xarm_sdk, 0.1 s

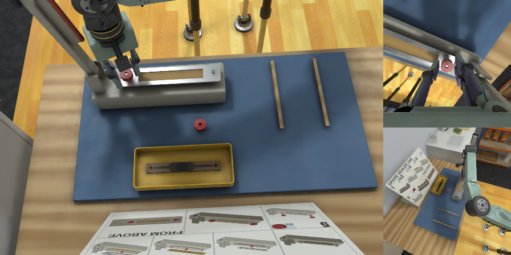R 648 -367 905, 0 1 -100, 25 -97 0, 34. Camera 1113 -260 1580, -42 2 -91, 16 98 -6
arm.set_servo_cartesian([647.7, -366.8, 904.9, -179.7, -0.1, 14.5])
arm.set_gripper_position(243)

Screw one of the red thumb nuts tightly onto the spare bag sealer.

arm.set_servo_cartesian([647.1, -366.1, 905.0, -180.2, -0.2, 41.5])
